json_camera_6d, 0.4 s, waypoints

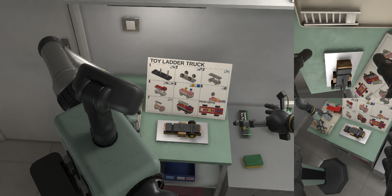R 365 66 1143, -49 -6 87, 86 -23 47, 126, tips 0 -75 145, 23 74 147, 0 74 147, -23 74 147. L -46 122 1638, 32 48 82, 5 -87 49, 98, tips 0 58 145, 23 -103 129, 0 -57 146, -23 -103 129. Base. Camera 1443, -3 -64 -77
{"right": {"position": [0.365, 0.066, 1.143], "rotation": [-0.168, -0.972, -0.164, 0.855, -0.226, 0.466], "gripper": 0.126, "thumb": [0.000, -0.075, 0.145], "index": [0.023, 0.074, 0.147], "middle": [0.000, 0.074, 0.147], "ring": [-0.023, 0.074, 0.147]}, "left": {"position": [-0.046, 0.122, 1.638], "rotation": [-0.948, 0.113, 0.298, 0.049, -0.871, 0.489], "gripper": 0.098, "thumb": [0.000, 0.058, 0.145], "index": [0.023, -0.103, 0.129], "middle": [0.000, -0.057, 0.146], "ring": [-0.023, -0.103, 0.129]}, "base": [0.000, 0.000, 0.000]}

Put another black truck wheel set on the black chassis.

{"right": {"position": [0.364, 0.066, 1.143], "rotation": [-0.168, -0.972, -0.165, 0.856, -0.227, 0.465], "gripper": 0.126, "thumb": [0.000, -0.075, 0.145], "index": [0.023, 0.074, 0.147], "middle": [0.000, 0.074, 0.147], "ring": [-0.023, 0.074, 0.147]}, "left": {"position": [-0.211, 0.143, 1.655], "rotation": [-0.929, 0.172, 0.328, 0.080, -0.773, 0.630], "gripper": 0.098, "thumb": [0.000, 0.059, 0.145], "index": [0.023, -0.103, 0.128], "middle": [0.000, -0.057, 0.146], "ring": [-0.023, -0.103, 0.129]}, "base": [0.000, 0.000, 0.000]}
